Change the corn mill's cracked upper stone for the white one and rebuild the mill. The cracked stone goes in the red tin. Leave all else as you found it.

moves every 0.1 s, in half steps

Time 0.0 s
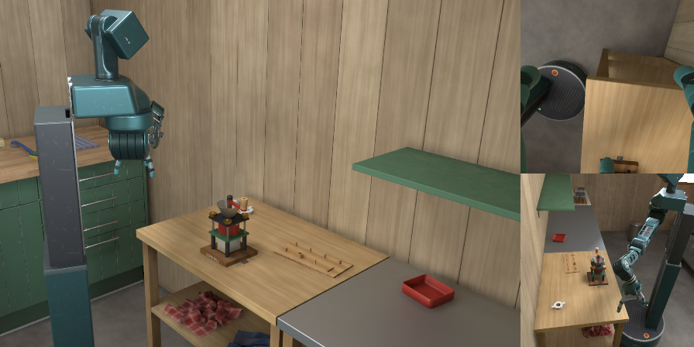C519 R383669754500600500594500535148t500416653i573542653m427542653e405617695

hold
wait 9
R500494500
R500482500e500482500
R500466500e500466500
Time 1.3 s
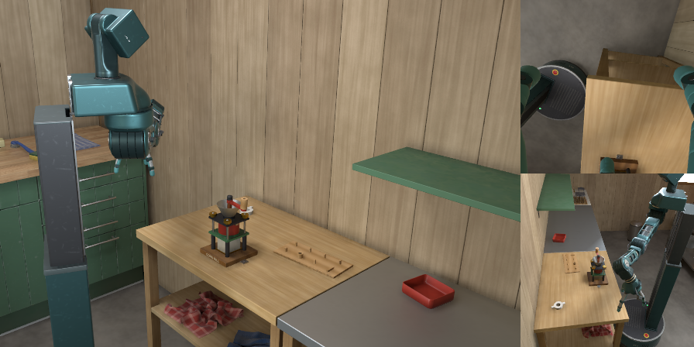C519 R383667754500600500594500535148t500416653i573542653m427542653e405616695

R500452500e500458500
R500454497e500462500
R500454497e500460500
R500456500e500456500
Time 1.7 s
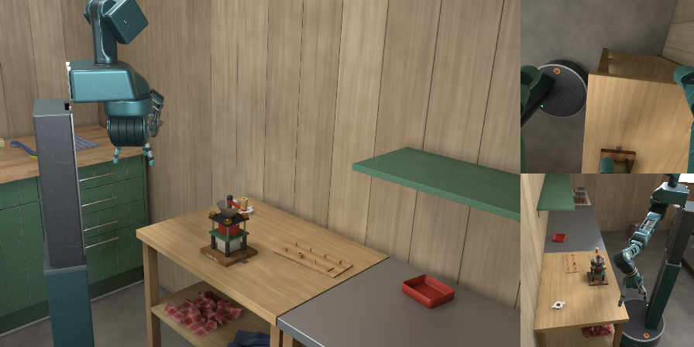C519 R383656754500600500594500535148t500416653i573542653m427542653e405607695

R500462500e500460500
R500464500e500462500
R500468500e500464500
R502482499e502472499
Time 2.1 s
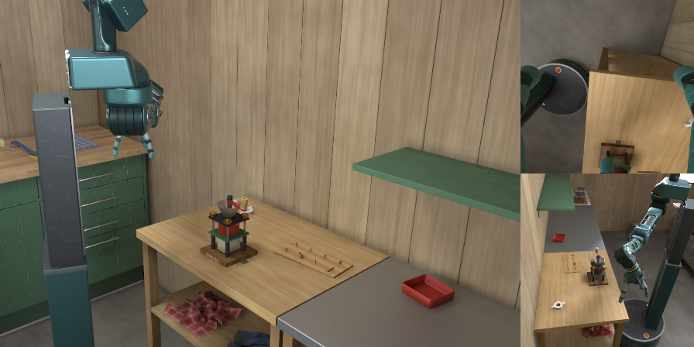C519 R383649754500600500594500535148t500416653i573542653m427542653e405599695

Re502488499
R500500500
hold
hold
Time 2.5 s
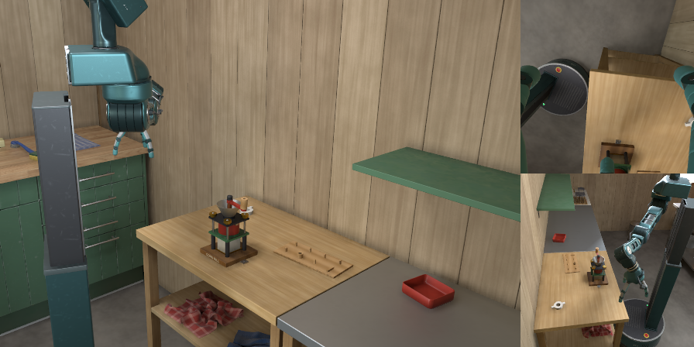C519 R383649754500600500594500535148t500416653i573542653m427542653e405597695

R514516499502492499500t500501500i499500500m501500500
R530536499504482499500t500507500i494497500m506497500
R552552501508472501500t500512500i490494500m510494500
R569558505513468503500t500511500i490494500m510494500
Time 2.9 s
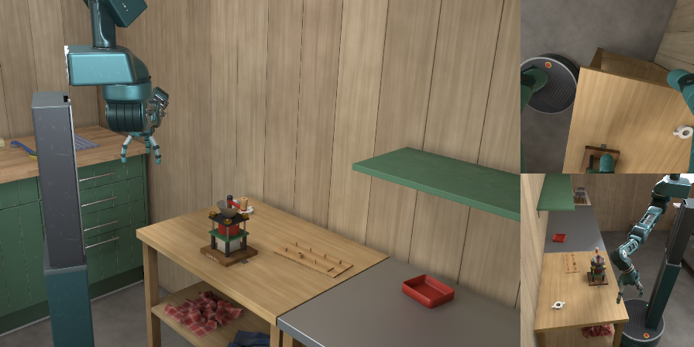C519 R391657754500600505587498549133t500425653i565537653m435537653e408599695

R586556510515468503500t500508500i491495500m509495500
R591550513520468502500t500506500i491495500m509495500
R598538515524468504500t500505500i491495500m509495500
R602532514525470502500t500505500i491495500m509495500
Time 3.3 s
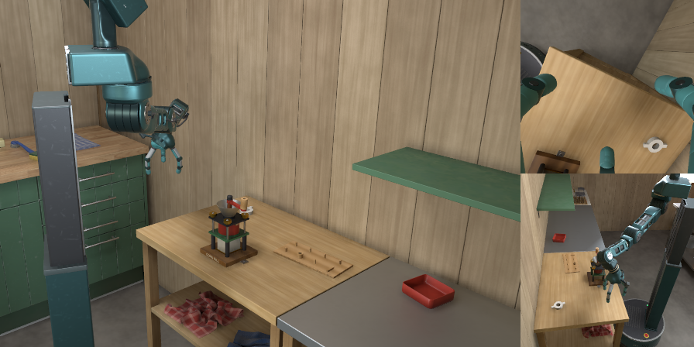C519 R411667758495598519574491567111t500433653i554531653m446531653e419603693

R608524515527472501500t500507500i491495500m509495500
R610520511527474501500t500508500i490494500m510494500
R610516505526474500500t500508500i490494500m510494500
R612514501527474498500t500508499i490494498m510494498
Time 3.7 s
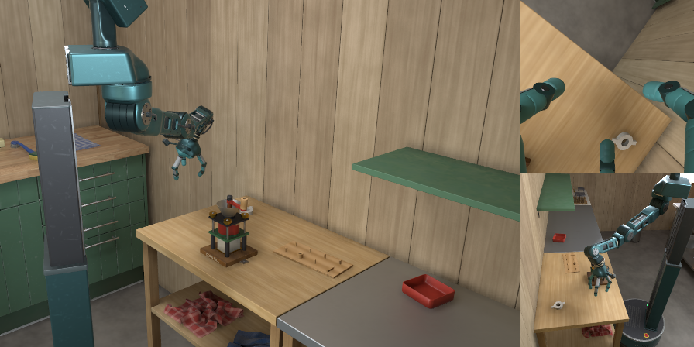C519 R434671760489593536560478577087t500443653i543525653m457525653e432606690

R611508497527474496500t500508500i490494493m510494493
R610506490526474494500t500508500i490494488m510494488
R608504481523474494500t500510499i489494486m511494486
R609502472523474494500t500512493i491495490m509495490
